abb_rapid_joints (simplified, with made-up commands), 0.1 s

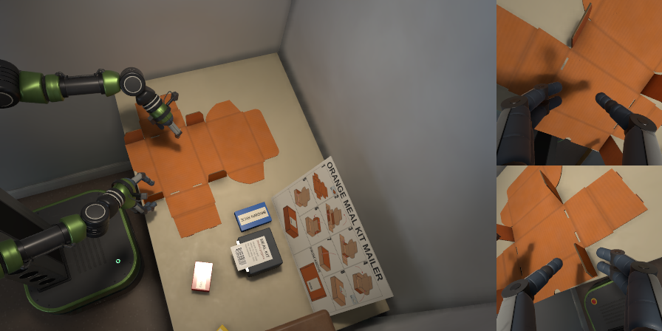R joints -11 -30 99 79 -28 56, 382 -118 867, 59 6 -81, -36 -87 -33, 50, tips 0 -34 145, 12 33 146, -12 34 146. L joints -11 0 86 41 -55 108, 518 71 879, 19 -6 -98, 40 -91 13, 49, tips 0 33 145, 12 -33 146, -12 -33 146. Torso joints 786. Base. Camera 385 -585 2106, 24 33 -91, 91 -41 10
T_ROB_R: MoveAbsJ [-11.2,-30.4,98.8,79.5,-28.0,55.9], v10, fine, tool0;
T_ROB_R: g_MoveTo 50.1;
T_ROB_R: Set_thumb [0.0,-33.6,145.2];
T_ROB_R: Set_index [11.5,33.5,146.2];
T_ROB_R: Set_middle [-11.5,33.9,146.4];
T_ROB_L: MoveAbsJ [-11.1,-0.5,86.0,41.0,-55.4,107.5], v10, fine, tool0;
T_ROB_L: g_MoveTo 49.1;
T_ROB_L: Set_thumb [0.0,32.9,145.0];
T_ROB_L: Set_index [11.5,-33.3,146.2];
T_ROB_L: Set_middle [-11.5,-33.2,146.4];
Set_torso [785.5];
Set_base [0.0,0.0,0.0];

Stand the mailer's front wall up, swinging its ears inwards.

T_ROB_R: MoveAbsJ [-13.8,-31.8,97.7,86.6,-25.5,43.6], v300, fine, tool0;
T_ROB_R: g_MoveTo 49.9;
T_ROB_R: Set_thumb [0.0,-34.8,145.1];
T_ROB_R: Set_index [11.5,32.8,146.2];
T_ROB_R: Set_middle [-11.5,33.4,146.4];
T_ROB_L: MoveAbsJ [-9.3,2.9,82.3,42.3,-59.2,102.4], v150, fine, tool0;
T_ROB_L: g_MoveTo 41.5;
T_ROB_L: Set_thumb [0.0,31.0,144.8];
T_ROB_L: Set_index [11.5,-31.2,146.0];
T_ROB_L: Set_middle [-11.5,-31.1,146.2];
